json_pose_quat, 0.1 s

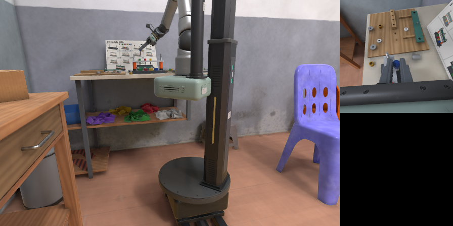R 537 -218 977, 59 51 -63, 66 -75 1, 14. Base. Camera -402 906 876, 51 -82 -26, -85 -52 -1
{"arm": {"position": [0.537, -0.218, 0.977], "rotation": [0.148, -0.845, -0.318, -0.403], "gripper": 0.014}, "base": [0.000, 0.000, 0.000]}

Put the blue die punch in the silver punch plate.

{"arm": {"position": [0.493, -0.248, 0.981], "rotation": [0.157, -0.841, -0.331, -0.399], "gripper": 0.000}, "base": [0.000, 0.000, 0.001]}
